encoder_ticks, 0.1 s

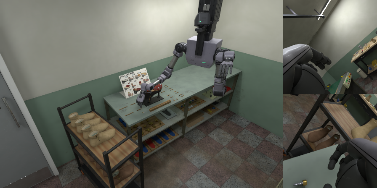R joints 6 20 81 27 -52 -21, 504 -403 95, 0 -8 -100, 97 24 -2, 15, tips 16 25 109, 23 67 109, 5 43 74, -11 40 66, -27 38 59. L joints 44 12 138 1 -105 0, 513 339 673, 63 20 -75, -77 -1 -64, 96, tips 15 12 123, 26 -105 124, 5 -106 125, -16 -106 122, -40 -102 103. Torso joints 658. Base. Camera 1676 587 1232, -65 -54 -54, -63 78 -3
2115,2273,2975,2360,1451,1810,15,16,25,109,23,67,109,5,43,74,-11,40,66,-27,38,59,2547,2188,3619,2054,852,2051,96,15,12,123,26,-105,124,5,-106,125,-16,-106,122,-40,-102,103,658,0,0,2048

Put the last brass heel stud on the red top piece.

2184,2290,2821,2566,1470,1512,15,16,26,109,22,68,109,5,43,74,-11,40,66,-27,38,59,2547,2188,3618,2054,853,2051,96,15,12,123,26,-105,124,5,-106,125,-16,-106,122,-40,-102,103,658,0,0,2048
